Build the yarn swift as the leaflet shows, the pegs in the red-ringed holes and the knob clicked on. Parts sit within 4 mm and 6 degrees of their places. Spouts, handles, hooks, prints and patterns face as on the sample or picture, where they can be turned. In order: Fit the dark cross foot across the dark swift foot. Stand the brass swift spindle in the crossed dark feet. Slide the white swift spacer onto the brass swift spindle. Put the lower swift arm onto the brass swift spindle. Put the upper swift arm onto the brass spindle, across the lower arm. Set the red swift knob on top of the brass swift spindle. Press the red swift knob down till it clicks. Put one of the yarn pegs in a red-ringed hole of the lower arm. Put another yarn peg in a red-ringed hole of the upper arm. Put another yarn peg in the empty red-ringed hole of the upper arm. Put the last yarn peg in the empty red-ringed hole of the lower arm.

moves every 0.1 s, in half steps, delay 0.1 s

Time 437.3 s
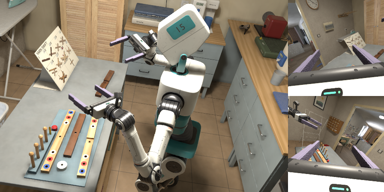C538 R488680574427507432433472569128e542734666 L458686489427507568568510573128e542748435

hold
B496500504
B487500516
B475499532
L506498495 B463498546
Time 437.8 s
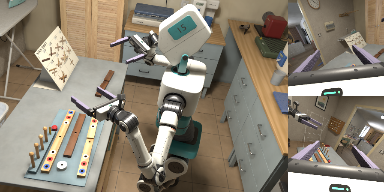C538 R490681570429507430431473567128e542734664 L463686484425507565566509575128e546748433

R505498496 L506498495 B454498557
B448497565
B445497569
B445497569
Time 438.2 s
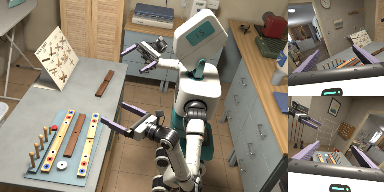C538 R510680547443507418420473553128e543734651 L499686458414507550551509586128e586748424

R500500500 B449497565
B455497557
R497500502 B464498546
B474499533
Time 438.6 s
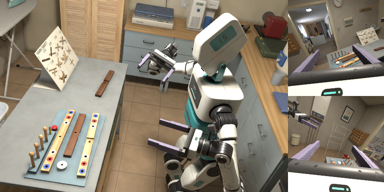C538 R535680527459507409411472537128e547734635 L541686438406507533534510594128e634748422

B486499517
R494502502 L494502502 B497500509
R495502504 L492502503 B502500517
R497502500 B501500535
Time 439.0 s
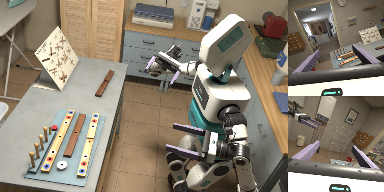C538 R541680523464507407410472533128e548734630 L552686434404507528528510595128e650748423

L505500496 B500500551
B499500559
R500500497 B499500559
B500500551
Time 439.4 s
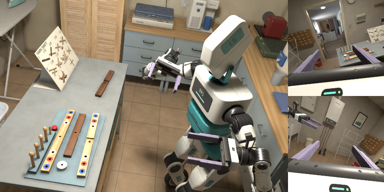C538 R546680508480507402406472518128e538734617 L571686421401507512513510599128e667748426

R500500500 L500498500 B500500537
B500500518
R498500504 L497500502 B504500509
B514501516
